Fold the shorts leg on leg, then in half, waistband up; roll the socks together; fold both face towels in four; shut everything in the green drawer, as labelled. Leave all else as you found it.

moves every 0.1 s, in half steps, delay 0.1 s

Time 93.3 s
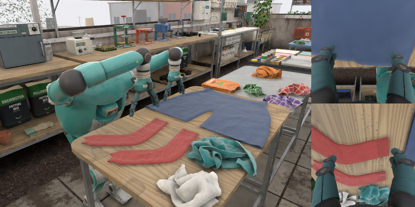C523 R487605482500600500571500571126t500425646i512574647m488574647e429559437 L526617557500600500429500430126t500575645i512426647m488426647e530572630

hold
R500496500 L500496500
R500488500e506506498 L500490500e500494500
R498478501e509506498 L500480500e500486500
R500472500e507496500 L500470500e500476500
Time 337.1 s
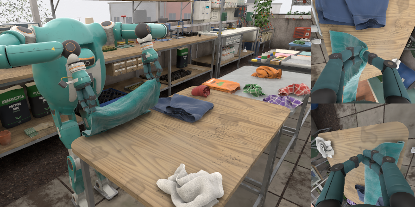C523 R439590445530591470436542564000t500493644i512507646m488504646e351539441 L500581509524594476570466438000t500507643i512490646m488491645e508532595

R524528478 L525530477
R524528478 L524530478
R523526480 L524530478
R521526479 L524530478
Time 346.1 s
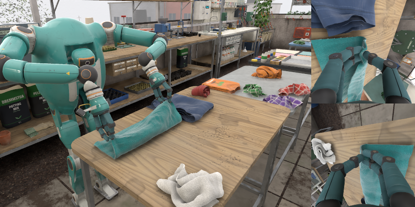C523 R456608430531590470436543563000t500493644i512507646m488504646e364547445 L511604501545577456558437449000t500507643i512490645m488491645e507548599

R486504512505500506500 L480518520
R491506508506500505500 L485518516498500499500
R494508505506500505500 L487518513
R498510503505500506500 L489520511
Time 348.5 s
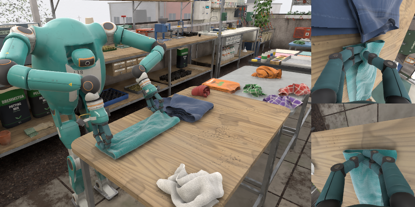C523 R451619433519596482431526568000t500493644i512507646m488504646e367551446 L503620509546577455557436449000t500508643i512490645m488492645e505556603

R496482502 L498488503
R495484504 L496490505
R494488505 L495492504
R492494507 L494496505
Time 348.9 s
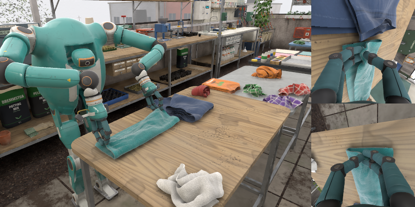C523 R450615434519597482431526568000t500493644i512507646m488504646e366549446 L502617510546577455557436449000t500508643i512490645m488492645e506555604

R488498509 L492498507
R486500512 L493500510
R486500512 L490500510
R487500510 L490500510
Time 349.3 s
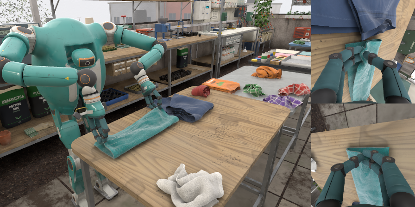C523 R448615436519596482431526568000t500493644i512507646m488504646e363549445 L501617512546577455557436449000t500508643i512490645m488492645e506555605

R491500505 L495502506
R495502504 L498502503
R499508502 L499506502
R499512502 L500508500
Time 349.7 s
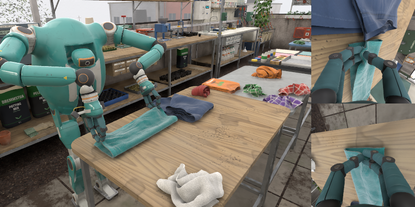C523 R446615437519596482431526568000t500493644i512507646m488504646e362549445 L499617513546577455557436449000t500508643i512490645m488492645e505556605

R500516500 L498510499
R500518500 L498510499
R500518500 L499512502
R500516500 L502512501
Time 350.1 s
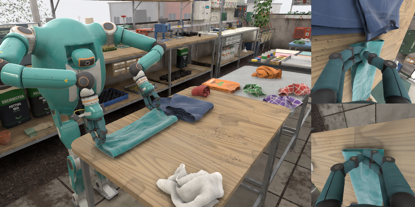C523 R446619437519597482431526568000t500493644i512507646m488504646e362551445 L499619513546577455557436449000t500507643i512490645m488492645e505557605

R500516500 L502512501
R500518500 L500512500
hold
hold
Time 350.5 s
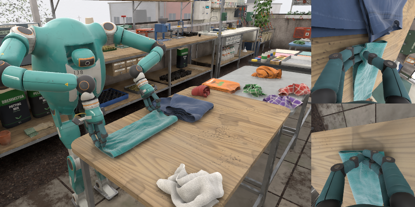C523 R446622437519597482431526568000t500493644i512507646m488504646e362553446 L499622513546577455557436449000t500507643i512490645m488492645e505559605

hold
R500500500
Lt500482490i500517492m500514493
R500500500502500501500t500501500i500499500m500501500 L500500500502500501500t500484492i500515494m500513495
Rt500497501i500502500m500505500 L500500500503500502500t500485492i500514494m500512495
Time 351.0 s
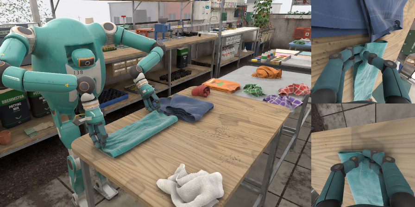C523 R446622437518597482431526568000t500493644i512507646m488504646e362553446 L499622513545577455557436448000t500508643i512490645m488491645e505559605

R500500500500500503500t500494501i500505500m500508500 L500498500503500502500t500490495i500511496m500508497
R500500500502500504500 L499498502502500504500t500499499i500502499m500501499
R500498500503500502500t500494500i500505500m500507500 L499498502504500505500t500506502i500497501m500495501e502488497
Rt500496500i500504500 L499498502505500504500t500509502i500494501m500493501e502486494
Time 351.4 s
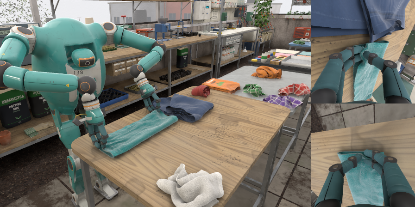C523 R446622437517597484431523568007t500487645i512511646m488511646e363553446 L499621513543579457559439447003t500510644i512489646m488490646e505557605

R500498500503500502500t500496500i500505500m500505500 L499496502505500504500t500510502i500493501m500492501
Rt500496500i500505500m500505500 L499496502504500505500
R502498501503500502500t500496500i500505500 L500496500504500505500i500496500
R501496498502500504500t500496500i500504500m500504500 L499496502505500504500t500503500i500496500m500496500
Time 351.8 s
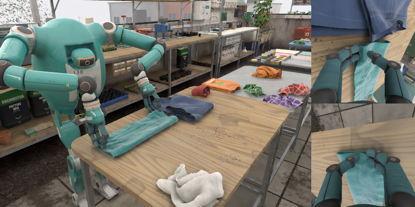C523 R446622437515598486431521569017t500482645i512517646m488517646e364552446 L499621514540582460561443445020t500519646i512483647m488482647e505555604

R501496498502500504500t500496500i500504500m500504500 L499494502505500504500t500503500
R500496500503500502500t500495500i500504500m500505500 L499494502504500505500t500503500i500496500m500496500
R500496500503504502500i500504500 L499492502505500506500t500503500i500497500m500497500
R500494500505508504500t500496500i500504500m500504500 L497490500510502507500t500503500i500496500m500497500
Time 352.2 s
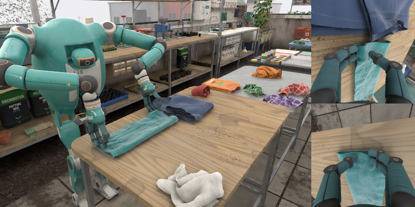C523 R446621437512598487431518570027t500477645i512521646m488521646e366552446 L498619514537585463563447443027t500522646i512479647m488478647e506553603

R500490500505510504500t500497500i500503500 L498488499513504510500t500503500m500497500
R501486498506512505500t500496500i500504500m500504500 L497484498513504513500t500503500i500497500m500497500
R501482498506514505500 L495478496511504511500t500503500i500497500m500497500
R501476498505514504500t500497500i500504500m500504500 L494474498513504510500t500503500i500497500m500497500
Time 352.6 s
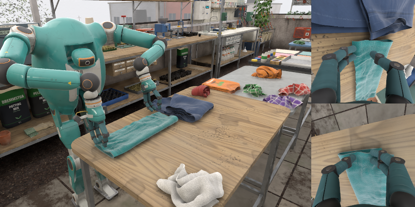C523 R446618437508599491437512577035t500473645i512525646m488525646e368550447 L497616514530591470565458436034t500526646i512475647m488475647e507549601

R500472497505514504500t500498500 L492470497513504510500t500503500i500497500m500497500
R498472499505512504500t500497500i500503500m500503500 L491470495511504511500t500503500i500497500m500497500
R498472499505512504500 L491470495511504511500t500503500m500497500
R500468497505512504500t500497500i500503500m500503500 L492468494511504509500t500503500i500497500m500497500
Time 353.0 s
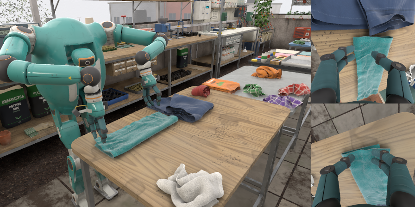C523 R446612437505600494445508583041t500470645i512529646m488528646e369548447 L495610513522595477565469431041t500529646i512472647m488472647e507545597

R500468497505512504500 L492466494511504509500
R500470497505510504500t500497500i500503500m500503500 L490468493510504510500t500503500i500497500m500497500
R500468497505510504500t500498500 L490468493510504510500e500476480
R500468497505510504500t500498500i500502500m500502500 L491468495510504507500t500503500i500497500m500497500
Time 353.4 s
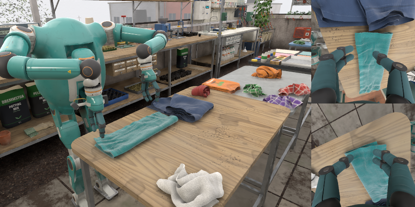C523 R446605436502600497452503587047t500467645i512531646m488531646e371544447 L493602512514598485565479427047t500532646i512469647m488469647e507540593

R500470497503510502500 L492468497510502507500
R498472499503510502500t500499500 L494470495508502506500
R498482499 L495482496505502504500
R500494500
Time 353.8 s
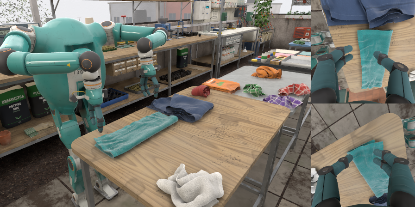C523 R445599436500600500457500590049t500466645i512532646m488532646e372542447 L492597512510599490564486424050t500534646i512467647m488467647e507537590

L500500500
hold
B501501500
B507504500
B518509500
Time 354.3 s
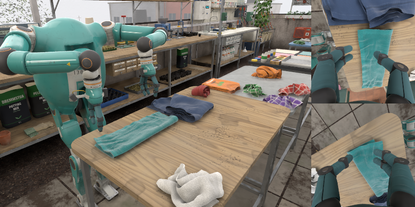C523 R446599436500600500457501590049t500466645i512532646m488532646e374542446 L492596511511599490564486424050t500534646i512467647m488467647e508537589

B531516500
B542522501
B549526501
B552527501
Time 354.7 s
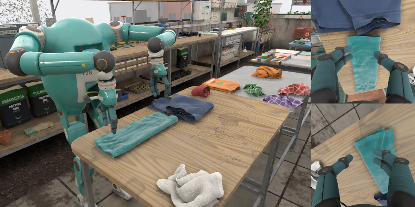C523 R465599430500600500457500590049t500466645i512532646m488532646e392542441 L511597506510599490564486425050t500534646i512467647m488467647e526537584

B552527500
B548525500
B541521501
B531516501
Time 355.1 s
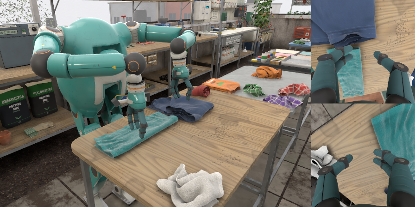C523 R489599423500600500457500590049t500466645i512532646m488532646e415542434 L535597499510599490564486425050t500534646i512467647m488467647e549537577

L494496501500500500500 B519510500
hold
hold
hold
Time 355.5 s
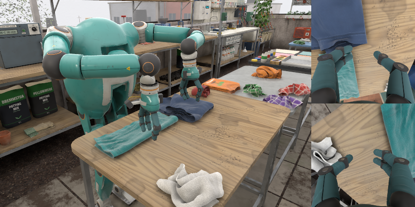C523 R494599422500600500457500590049t500466645i512532646m488532646e420542432 L540597497510599490564486425050t500534646i512467647m488467647e554537576

hold
hold
hold
hold
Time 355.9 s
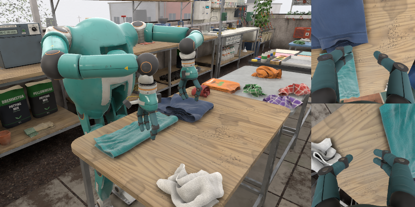C523 R493599422500600500457500590049t500466645i512532646m488532646e420542432 L539597497510599490564486425050t500534646i512467647m488467647e554537576

hold
hold
hold
E502504
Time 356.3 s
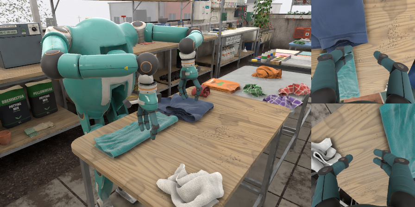C523 R493599422500600500457500590049t500466645i512532646m488532646e420542432 L539597497510599490564486425050t500534646i512467647m488467647e554537576

E512521
E524544
E532557
E528548
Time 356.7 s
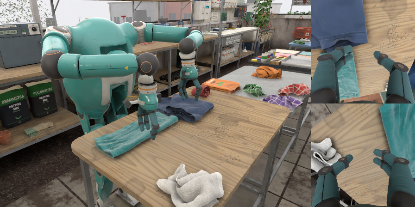C523 R493599422500600500457500590049t500466645i512532646m488532646e420542432 L539597497510599490564486425050t500534646i512467647m488467647e554537576

hold
hold
hold
hold
